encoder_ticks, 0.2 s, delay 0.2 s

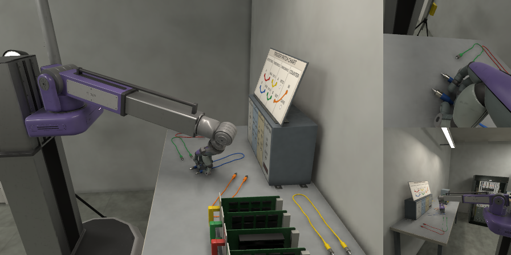R joints 24 78 276 17 -111 -143, 639 -220 2, -8 -5 -100, -53 85 0, 7, tips 17 29 104, 18 66 105, 6 37 87, -8 31 79, -18 32 70. Torso joints 704. Base. Camera 628 -1193 589, -2 93 -37, 100 0 -5
2318,2930,276,2246,787,422,7,17,29,104,18,66,105,6,37,87,-8,31,79,-18,32,70,704,0,0,2048

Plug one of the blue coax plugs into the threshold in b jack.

2319,2926,276,2245,791,421,7,17,29,104,18,67,105,6,36,87,-9,31,78,-17,32,70,704,0,0,2048
